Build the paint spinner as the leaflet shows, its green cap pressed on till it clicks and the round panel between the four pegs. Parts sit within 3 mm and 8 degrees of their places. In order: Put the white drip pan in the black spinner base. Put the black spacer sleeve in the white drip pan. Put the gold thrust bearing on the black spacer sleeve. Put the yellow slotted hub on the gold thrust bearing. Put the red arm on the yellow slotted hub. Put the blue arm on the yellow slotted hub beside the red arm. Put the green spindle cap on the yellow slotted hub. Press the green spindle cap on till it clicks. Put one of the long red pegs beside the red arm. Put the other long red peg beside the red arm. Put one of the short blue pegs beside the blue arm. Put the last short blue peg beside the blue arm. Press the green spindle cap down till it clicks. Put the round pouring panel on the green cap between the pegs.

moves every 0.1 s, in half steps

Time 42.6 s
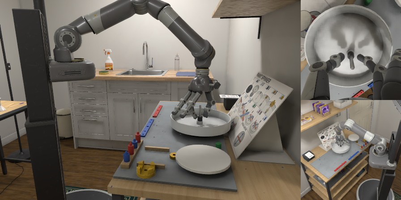C515 R556581495498600491411494454039t500468676i530623659m500531678r470623659e486453542

R494426499500494500500
R490428492500482500500t500499500
R486444483500472500500
R485464478500466500500
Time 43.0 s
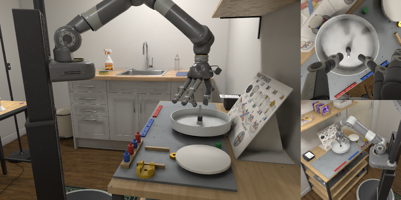C515 R554567493499600491418494443044t500465676i530623659m500532678r470623659e481443541

R487478479502464501500
R486488481502466501500
R485492482500466500500e496492461
R484496480500464500500
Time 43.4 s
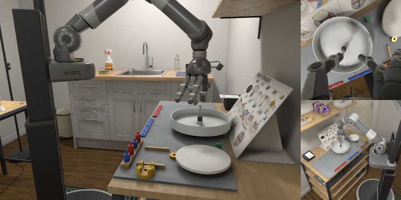C515 R552563488501600492437494423044t500465676i530623659m500532678r470623659e477438535

R482500479502464501500
R484504480502464501500
R486504481500464500500
R484506480500466500500
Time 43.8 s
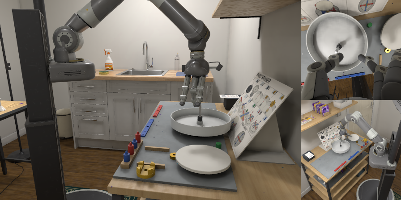C515 R549564483503600493462495408044t500465676i530623659m500532678r470623659e475435528

R481508480500466500500
R484508480500464500500
R485508478502464501500
R485508478502464501500
